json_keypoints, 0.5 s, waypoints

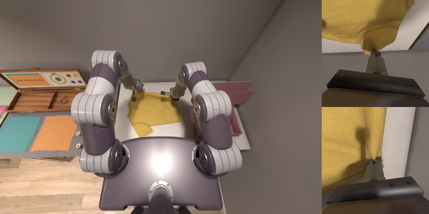R 545 -89 808, 42 9 -90, 89 13 43, 4. L 563 162 898, 51 -2 -86, 20 98 9, 4. Base. Head 0 62. Camera 8 0 1643, 47 0 -88, 0 -100 0
{"right": {"points": [494.8, -99.4, 916.6, 534.9, -90.4, 803.2, 556.0, -87.3, 813.4]}, "left": {"points": [502.5, 165.4, 1001.3, 565.6, 174.2, 898.9, 560.8, 150.7, 896.8]}, "base": [0.0, 0.0, 0.000], "head": [-0.002, 1.081]}

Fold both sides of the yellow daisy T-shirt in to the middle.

{"right": {"points": [526.3, -91.6, 917.1, 532.8, -90.4, 796.8, 554.1, -87.4, 799.9]}, "left": {"points": [503.1, 166.0, 1001.3, 565.9, 173.4, 898.8, 561.7, 152.7, 896.9]}, "base": [0.2, 0.0, 0.001]}
